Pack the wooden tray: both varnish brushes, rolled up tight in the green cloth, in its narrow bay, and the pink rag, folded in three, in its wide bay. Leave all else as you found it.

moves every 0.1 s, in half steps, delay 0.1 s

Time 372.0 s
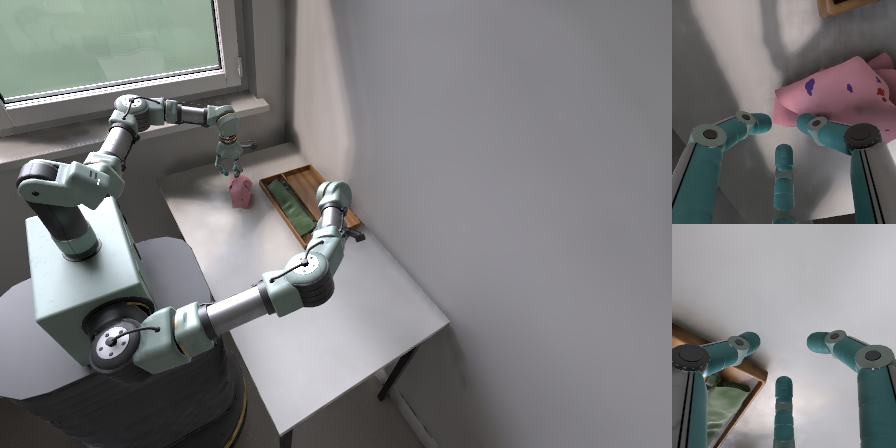C547 R522723427506600504417507445049t500467647i528516646m472516646e504659355 L426740528500600500572500431028t500522647i519489647m481489646e360667504

L501538498
L499536497
L499530497
L499520497
hold
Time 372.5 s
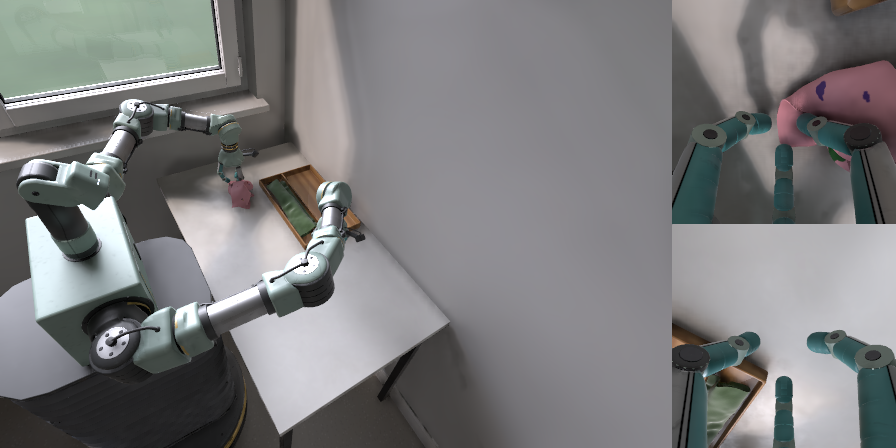C547 R522723427506600504417507445049t500467647i528516646m472516646e504659355 L427748528500600500572500431028t500522647i519489647m481489646e362671504

L497504498
Lt500496500i496502500m503502500
Lt500495500
Lt500495500i496503500m503502500
Lt500496500i496503500m503502500
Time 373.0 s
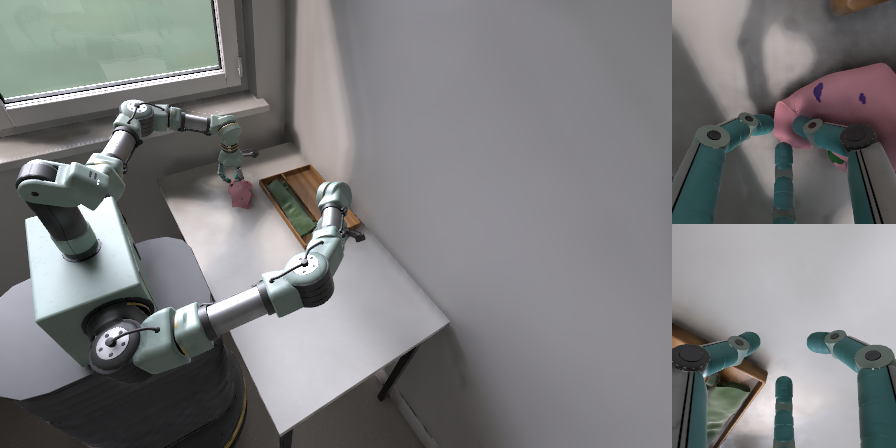C547 R522723427506600504417507445049t500467647i528516646m472516646e504659355 L427749528500600500572500431020t500517646i516491647m484490646e362672504

Lt500496501i496503500m503502501
Lt500496501i496502500m503502501
Lt500496501i495502500m503502501
Lt500495500i495502500m504502500
Lt500495500i495503500m504503500
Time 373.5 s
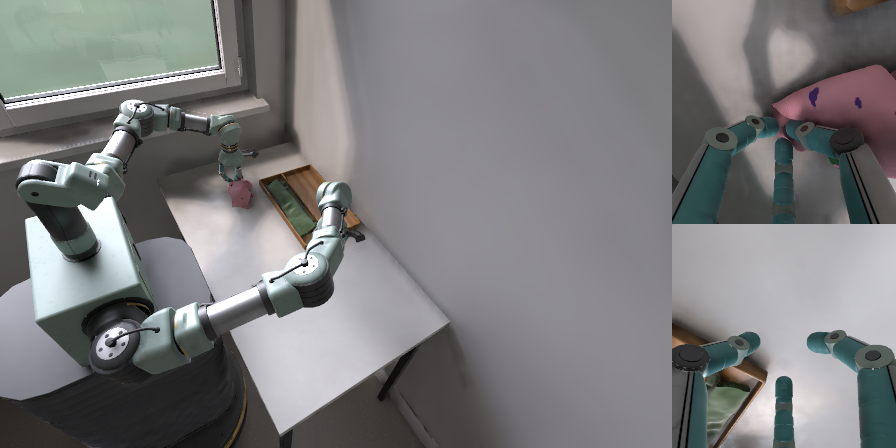C547 R522723427506600504417507445049t500467647i528516646m472516646e504659355 L427748528500600500572500431009t500511647i512493647m488493647e362672504

Lt500499500i494504499m505503500
Li498502499
hold
Lt500492497i491506495m507504496
Lt500488494i485509491m512508492
Lt500484492i480511488m517510489
Lm516511489
hold
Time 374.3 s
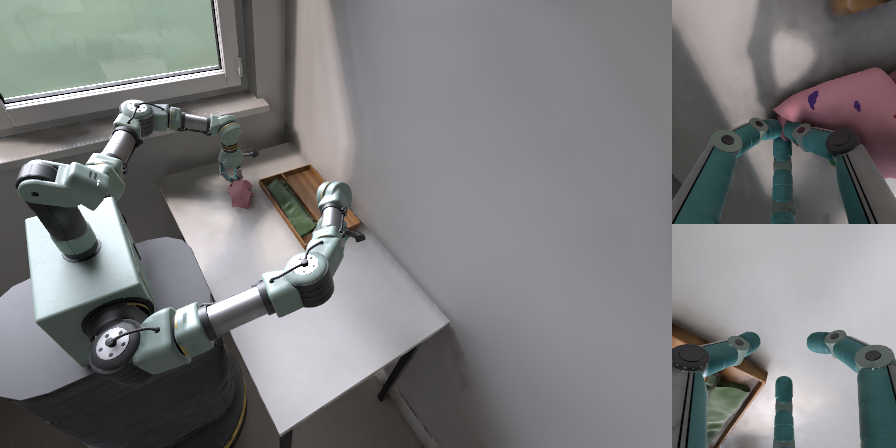C547 R522723427506600504417507445049t500467647i528516646m472516646e504659355 L427748528500600500572500431003t500508647i508494647m493494647e362672504

Li483511488
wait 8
L497486498
L497468498
L498444496500498500500
L500426493500496500500m515511489
